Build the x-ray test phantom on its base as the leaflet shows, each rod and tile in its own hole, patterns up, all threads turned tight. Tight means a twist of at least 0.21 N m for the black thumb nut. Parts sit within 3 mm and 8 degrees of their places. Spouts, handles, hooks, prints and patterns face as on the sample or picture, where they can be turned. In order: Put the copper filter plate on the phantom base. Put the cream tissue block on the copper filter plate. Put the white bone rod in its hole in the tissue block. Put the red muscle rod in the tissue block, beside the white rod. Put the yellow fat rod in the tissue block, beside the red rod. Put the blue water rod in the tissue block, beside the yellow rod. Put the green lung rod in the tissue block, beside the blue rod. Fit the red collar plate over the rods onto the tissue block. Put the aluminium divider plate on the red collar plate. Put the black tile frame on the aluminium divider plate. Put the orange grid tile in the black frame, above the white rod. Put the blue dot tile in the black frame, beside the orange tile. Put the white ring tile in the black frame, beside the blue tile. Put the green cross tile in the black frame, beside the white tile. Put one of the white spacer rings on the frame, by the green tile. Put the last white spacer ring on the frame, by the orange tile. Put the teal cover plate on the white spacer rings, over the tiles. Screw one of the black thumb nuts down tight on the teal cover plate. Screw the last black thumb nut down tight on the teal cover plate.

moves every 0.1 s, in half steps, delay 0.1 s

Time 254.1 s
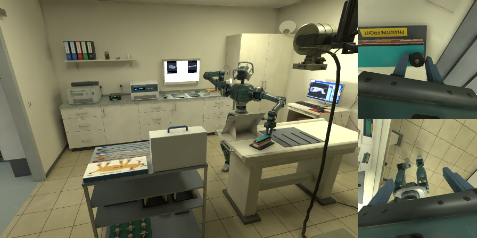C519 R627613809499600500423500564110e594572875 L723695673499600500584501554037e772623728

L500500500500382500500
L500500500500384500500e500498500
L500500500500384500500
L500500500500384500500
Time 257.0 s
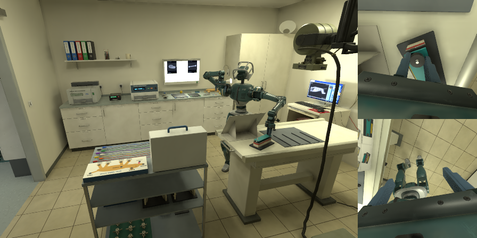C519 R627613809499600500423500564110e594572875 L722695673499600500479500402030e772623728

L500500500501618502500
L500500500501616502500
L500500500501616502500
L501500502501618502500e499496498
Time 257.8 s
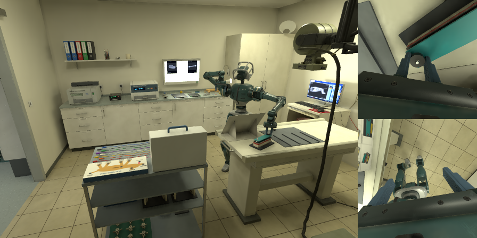C519 R627613809499600500423500564110e594572875 L722695673500600500408500540030e771623728

L503500501501618502500e499496498
L503500501501616502500
L503500501501616502500
L503500501502616499500
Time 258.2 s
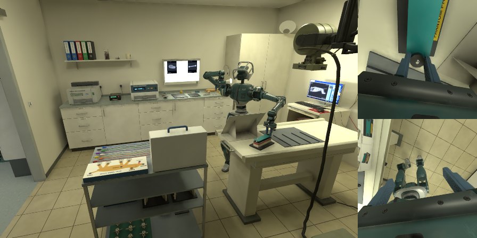C519 R627613809499600500423500564110e594572875 L722695673499600500473500596030e772623728

L503500501502616499500
L503500501500618500500e498496497
L502500499500618500500
L502500499500616500500
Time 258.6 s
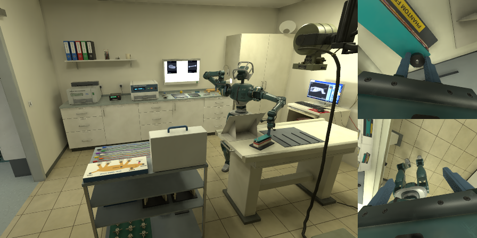C519 R627613809499600500423500564110e594572875 L722695673500600500558500581030e772623728

L502500499500616500500
L502500499500618500500
L502500499500618500500e500494500
L502500499500618500500
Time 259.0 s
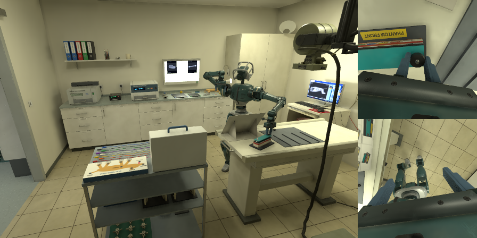C519 R627613809499600500423500564110e594572875 L722695673499600500600501507030e772623728

L502500499500610500500
L502500499500570500500
hold
L500500500500490500500
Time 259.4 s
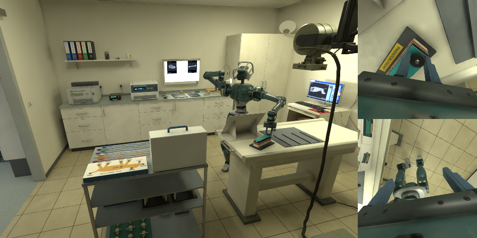C519 R627613809499600500423500564110e594572875 L722695673499600500585500447030e772624728

hold
hold
hold
hold
L500500500500498500510
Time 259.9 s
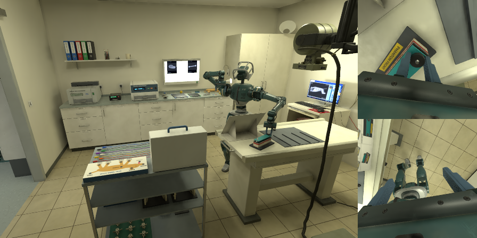C519 R627613809499600500423500564110e594572875 L722695673499600500588500452030e772624728

hold
hold
hold
L500492500
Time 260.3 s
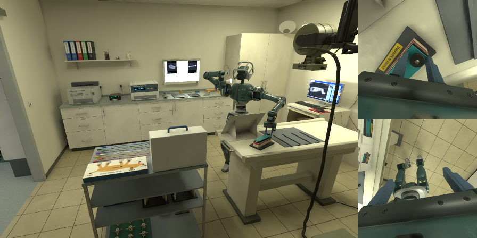C519 R627613809499600500423500564110e594572875 L722695673500600500588500453040e772624728

L500472500
L503460505500496500500
L516466521500488500500
L529484541500476500504
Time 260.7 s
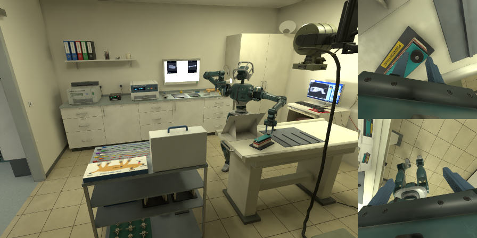C519 R627613809499600500423500564110e594572875 L724688675499600500590500456040e775622729

L548502562500460500500
L561516581500450500500
L568522593500444500500
L570522598500440500500
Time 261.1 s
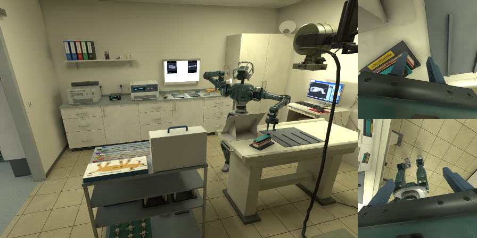C519 R627613809499600500423500564110e594572875 L736691691500600499600500490044e793621740

L572522597501440502500
L571522595501440502500
Re500500500 L572522597502440499500e565494588
L570522598502440499500e556494593
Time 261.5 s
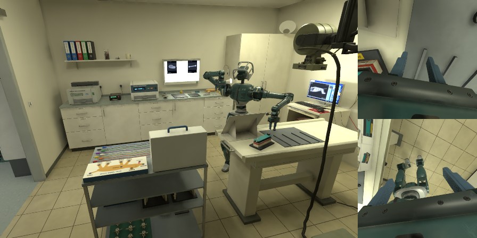C519 R627613809499600500423500564110e594572875 L753696713500600499593500536044e809619759

L569522596501440502500e552490602
L571522595502440499500e540486601
L568522593502442499500e531484602
L559520582502450499500e523484595
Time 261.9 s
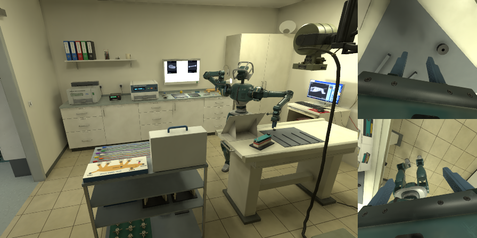C519 R627613809499600500423500564110e594572875 L768701734500600499568500573044e818617782

L543514561500462500500
L529508539500476500500
L513502516
L504502503502498499500
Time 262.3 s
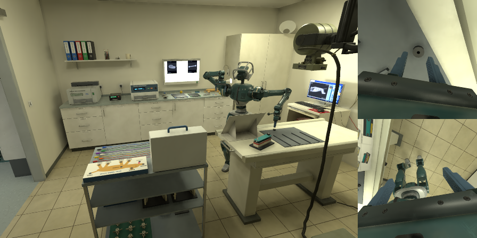C519 R627613809499600500423500564110e594572875 L775703743500600499553501585044e820614794

hold
hold
L500514500
L500528500
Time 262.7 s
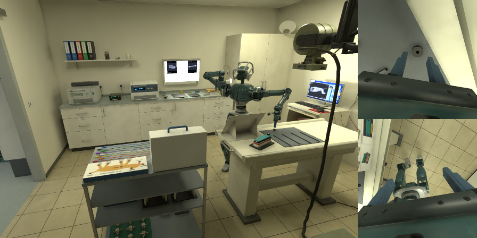C519 R627613809499600500423500564110e594572875 L775704743501600499552500585044e820614792

L500538500501502502500
L500544500e497516479
L500538500500502500500
L500524500500502500479
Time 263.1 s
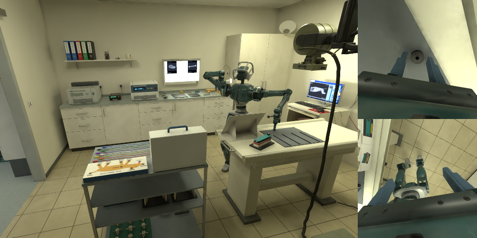C519 R627613809499600500423500564110e594572875 L775713743500600500553500585044e820617788

L500512500500500500500
hold
hold
hold
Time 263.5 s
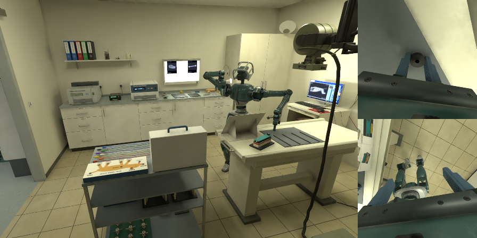C519 R627613809499600500423500564110e594572875 L775714743500600500553500585031e819617787

hold
L501496497
L501482490500492500500
L500466479500484500500
L498460460500470500500
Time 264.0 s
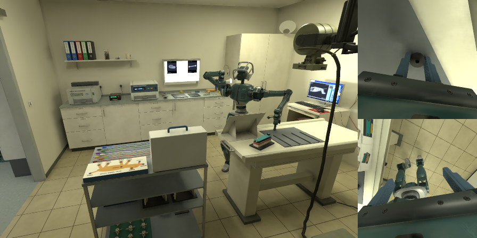C519 R627613809499600500423500564110e594572875 L775710741500600500548500588031e820616788

L497462440500456500500e498514480
L497466429500448500500e491522468
L497468424499444498500e493516458
L497468420499442498500e486516450
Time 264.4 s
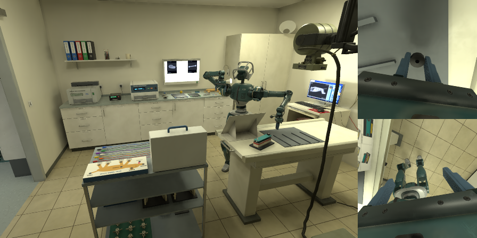C519 R627613809499600500423500564110e594572875 L774702726500600500512500599031e818620781

L497468417500440500500
L497468417500438500500
L496466415499438498500
L496466415499438498500
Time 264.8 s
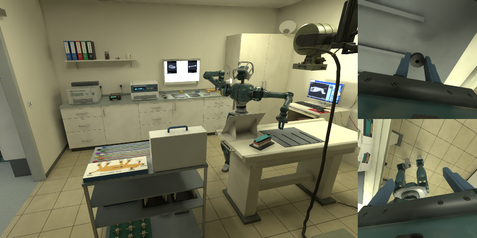C519 R627613809499600500423500564110e594572875 L773695708500600500466500594031e814621768

L496468415499438498500
L497468417497438499500
L497466417497440499500
L498468419500442500500
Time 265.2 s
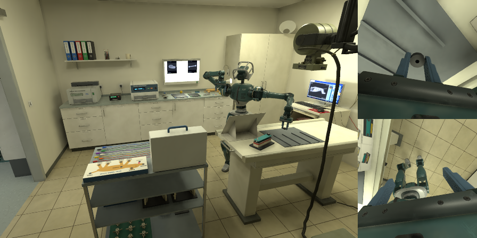C519 R627613809499600500423500564110e594572875 L773687689500600500427500568031e807621756

L497470424500446500500
L498476442499458498500
L499484462499472498500
L501492481497486499500
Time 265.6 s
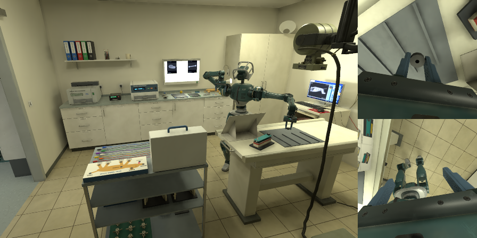C519 R627613809499600500423500564110e594572875 L772682676500600501409500541031e799620746

L502498495498496501500
hold
L500502500500500500500
B501499499
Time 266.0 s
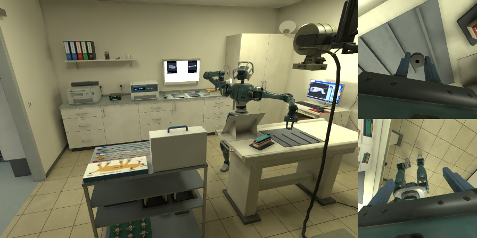C519 R627613809499600500423500564110e594572875 L772682675500600500408500539031e799620746

B508495491
B520487476
B532479462
B540473453
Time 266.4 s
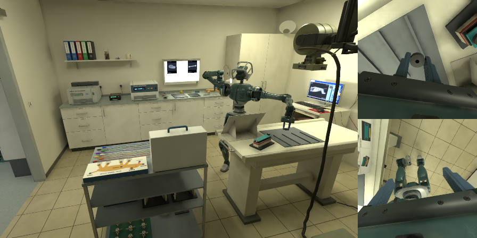C519 R616612812499600500428499569110e587572880 L752682669500600500411500545031e783620738

L496498500 B542472451
B537475456
B527482468
B513492484
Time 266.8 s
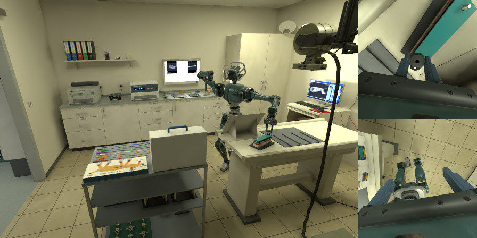C519 R592613819500600500437500578110e574572890 L709682660501600500418501557031e749620723

hold
hold
hold
hold
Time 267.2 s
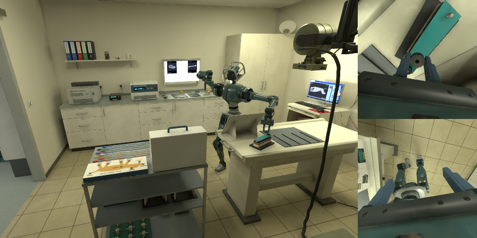C519 R593612819499600500438500578110e574572891 L709682659500600500418500557031e748620723

hold
hold
hold
hold
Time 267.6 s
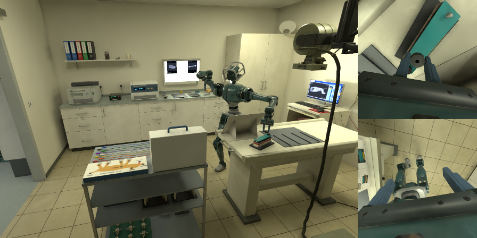C519 R593613819499600500438500578110e574572891 L708682659500600500418500557031e748620723

L494500497500488500500
L489500492500474500500
L484502488500458500500
L480502484500446500500
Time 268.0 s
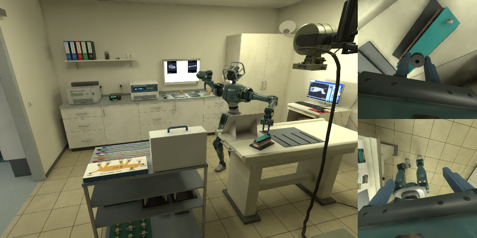C519 R592613819499600500438500578110e574572891 L706682658500600500409500541031e746620722

L476500481499438498500
L473500481497436499500
L475502480498436501500
L476502481500436500500
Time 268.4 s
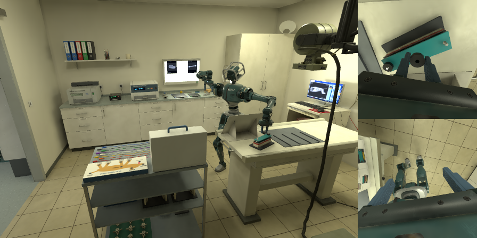C519 R592613819499600500438500578110e574572891 L700682654500600500400500494031e739620718

L474502482500436500500
L476502481497436499500
L476500481497436499500
L476500481500436500500e464496485
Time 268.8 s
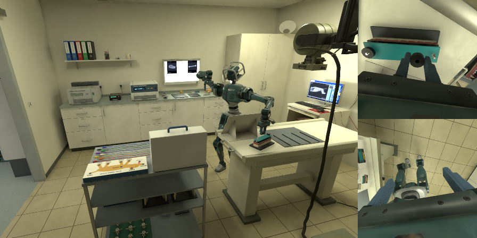C519 R592613819499600500438500578110e574572891 L695683650501600500415500447031e732621715

L477502483500444500500e464496485
L481502486497452499500e474498489
L484504488498458501500
L487506489500464500500
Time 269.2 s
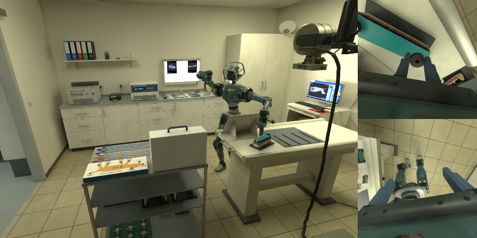C519 R592613819499600500438500578110e574572891 L690683646500600500441500419031e726620713

L488516491500470500500
L490522494500478500500
L496516497500488500500
L499504498
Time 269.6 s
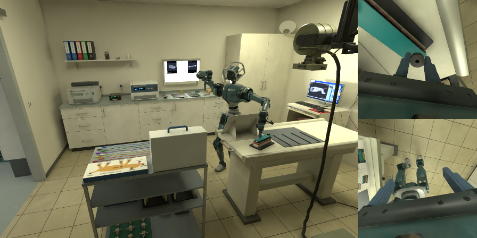C519 R592613819499600500438500578110e574572891 L689687645500600500456501410031e722622712

hold
L500500500500500500500
hold
L497502502
L493502504
L490502503
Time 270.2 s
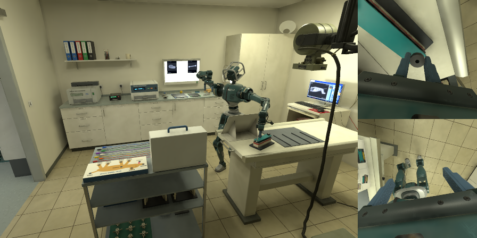C519 R592613819499600500438500578110e574572891 L688687645500600500456500410031e722622712

L490504503
L491504505501500502500
L491504505
L491504505
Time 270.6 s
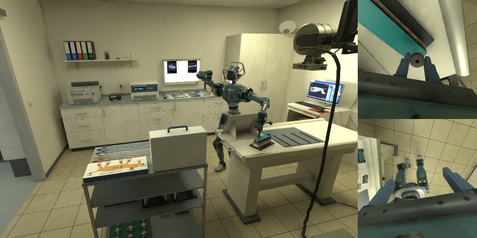C519 R592613819499600500438500578110e574572891 L686688646500600501456500410031e721622711

L490504503
L492506502498500501500
L497508502
L499510503
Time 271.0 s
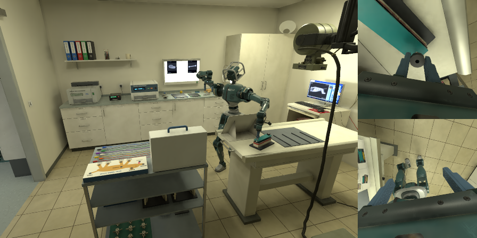C519 R592613819499600500438500578110e574572891 L684689647499600500456500410031e721623712

L500510500
L500510500
L500500500
hold
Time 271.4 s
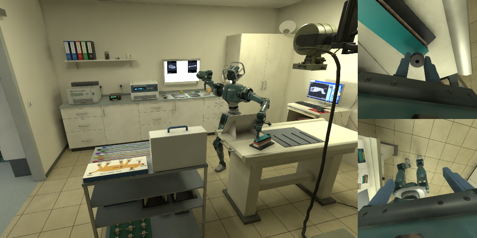C519 R592613820499600500438500578110e574572891 L684690647499600500456499410031e722623712

hold
hold
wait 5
L500504500501500502500
L500508500
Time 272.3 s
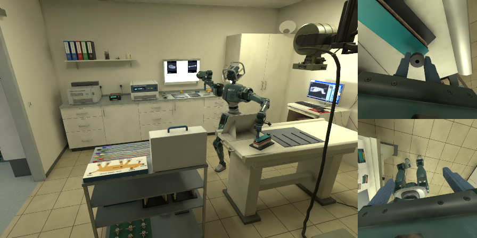C519 R592613819499600500438500578110e574572891 L684690647499600500456500410031e722623712

L500512500
L500512500
L500510500
L500510500
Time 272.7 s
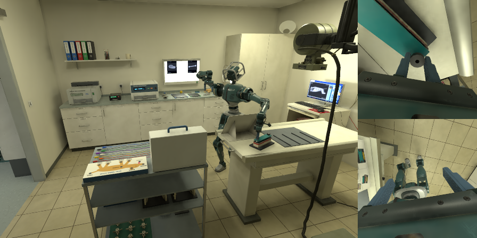C519 R592613819499600500438500578110e574572891 L684692647499600500456500410031e721624712

L500510500
L500510500
hold
L500500500
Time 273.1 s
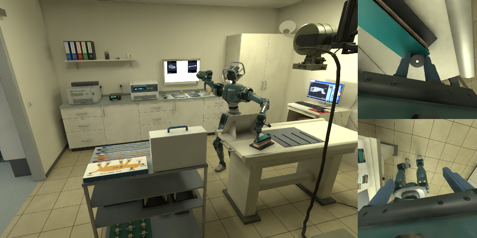C519 R592613819499600500438500578110e574572891 L684694647499600500456500410031e721624711

hold
hold
hold
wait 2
L500500500500546500500
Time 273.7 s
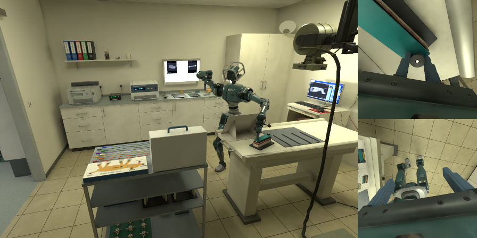C519 R592613819499600500438500578110e574572891 L684694647499600500456500410031e721624712

L498500501500592500500
L498500501500608500500
L498500501498610501500
L500500500498612501500
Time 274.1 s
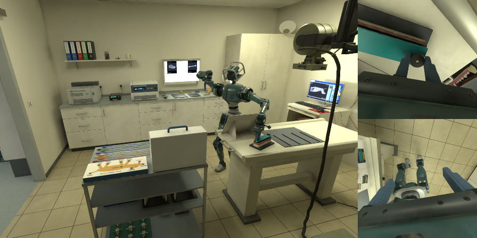C519 R592613819499600500438500578110e574572891 L684694647499600500411499455031e721625712

L500500500498612501500e502496499
L498500501498610501500
L498500501498610501500
L500500500501610502500
